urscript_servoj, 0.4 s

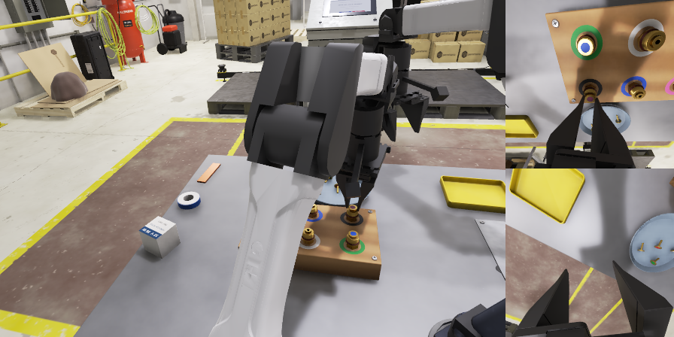R joints 2 29 70 85 91 0, 400 -294 119, -6 -2 -100, -4 100 -2, 75. L joints 57 34 69 68 91 3, 284 -48 75, 9 -12 -99, 81 58 1, 18. Camera -110 317 467, 80 -33 -50, -42 -90 -8
servoj([0.0289, 0.5024, 1.2145, 1.4830, 1.5902, -0.0057]) # right
rq_move(0) # right
servoj([0.9991, 0.6001, 1.2090, 1.1854, 1.5851, 0.0465]) # left
rq_move(193) # left

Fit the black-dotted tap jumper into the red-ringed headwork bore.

servoj([0.9992, 0.5999, 1.2177, 1.1820, 1.5923, 0.0465]) # left
rq_move(149) # left
